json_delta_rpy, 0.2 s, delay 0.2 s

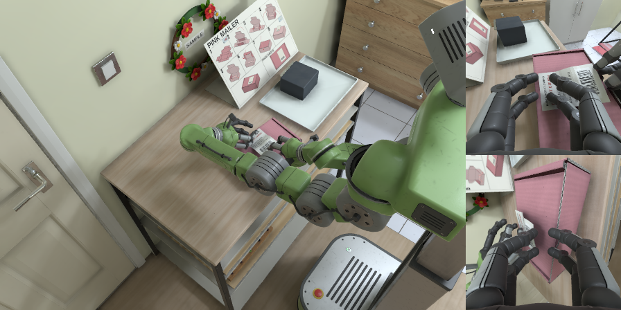R 457 9 105, 72 -10 -69, -69 5 -73, 15, tips 18 -16 147, 18 16 146, -18 15 146, -18 -16 147. L 584 0 106, -26 -80 -53, -95 32 -2, 16, tips 18 16 147, 18 -16 147, -18 -16 146, -18 14 146. Base. Camera -10 673 1265, 41 -40 -82, -77 -64 -8

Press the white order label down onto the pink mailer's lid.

{"right": {"position": {"x": -0.7, "y": -0.1, "z": 1.1}}, "left": {"grip": 0.12, "ring": {"ring_x": 0.0, "ring_y": 1.2, "ring_z": 0.1}}}
